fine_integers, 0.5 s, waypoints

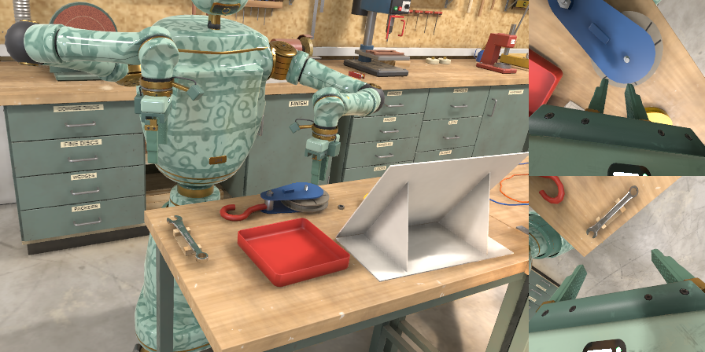R 438 -296 244, 0 1 -100, 87 -50 0, 110. L 438 169 98, 1 0 -100, -41 91 0, 29. Base. Camera 1382 -643 622, -76 51 -40, 52 85 8
43803,-29588,24402,-27198,-15676,-112,11000,43810,16879,9765,-6591,30617,-16,2921,0,0,0

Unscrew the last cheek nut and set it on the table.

43849,-29596,24335,-27192,-15667,-183,11000,41317,10073,10682,6405,30697,23,2921,18,-25,1
